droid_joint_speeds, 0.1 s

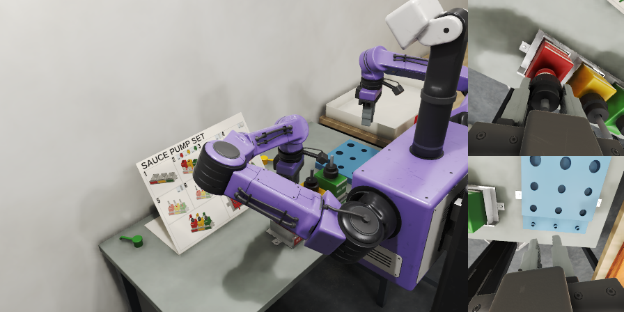R joints 136 86 61 124 -32 -128 70, 385 -350 221, 0 0 -100, 26 -97 0, 20. L joints 117 30 70 118 -46 -89 126, 386 51 151, 0 0 -100, 32 -95 0, 45. Torso joints 718. Base. Camera -245 817 925, 63 -56 -54, -69 -72 -7

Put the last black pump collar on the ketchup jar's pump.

[0.00, 0.01, 0.00, 0.01, 0.00, -0.01, 0.00, 0.79, -0.05, -0.02, -0.06, 0.00, -0.11, 0.08, -0.01, 0.59, 0.000, 0.000, 0.000, 0.00]
